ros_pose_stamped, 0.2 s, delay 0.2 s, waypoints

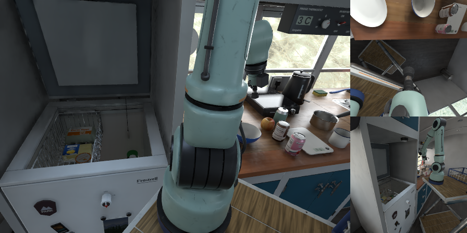R 247 -448 1139, -23 -20 -95, -46 -84 29, 40. Camera 172 217 1423, 42 -73 -53, -84 -53 7
pose: {position: {x: 0.2467, y: -0.4477, z: 1.1391}, orientation: {x: 0.956, y: -0.250, z: -0.085, w: 0.129}}
gripper: {position: 0.0400}

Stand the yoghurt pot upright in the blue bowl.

pose: {position: {x: 0.2708, y: -0.3734, z: 1.2191}, orientation: {x: 0.977, y: -0.174, z: -0.001, w: 0.124}}
